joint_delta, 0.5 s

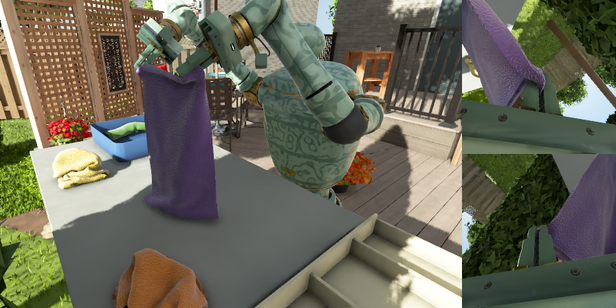R joints 156 25 -114 80 -93 58 145, 705 -89 1171, 76 30 -57, -65 35 -68, 3. L joints 112 21 -41 84 91 -113 8, 697 122 1172, 77 -30 -56, 63 37 68, 4. Torso joints 151. Base. Camera 975 620 1232, -58 -72 -39, -78 62 1

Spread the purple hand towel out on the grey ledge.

R471587558687418600542499 L469588441675672396651498 B500500500
